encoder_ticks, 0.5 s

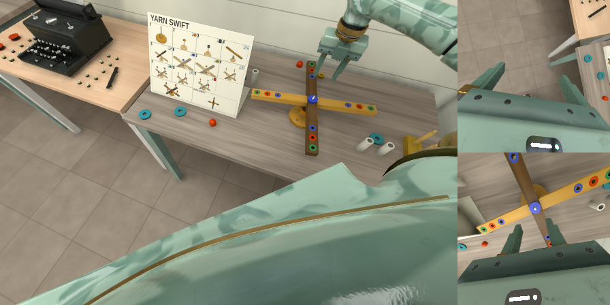R joints 57 72 -54 86 114 -108 -90, 439 -506 228, 1 0 -100, -70 -71 -1, 48. L joints 68 81 -59 132 94 -104 -77, 419 383 333, 47 18 -86, 35 -94 -1, 110. Torso joints 420. Base. Camera 100 -25 638, 43 -18 -89, -39 -92 0
2696,2868,1432,3028,3346,815,1025,48,2817,2973,1372,3554,3122,866,1167,110,420,0,0,2048

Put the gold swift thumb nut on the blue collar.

2694,2864,1432,3019,3343,818,1019,48,2819,2965,1372,3553,3125,855,1174,110,420,13,-28,2070
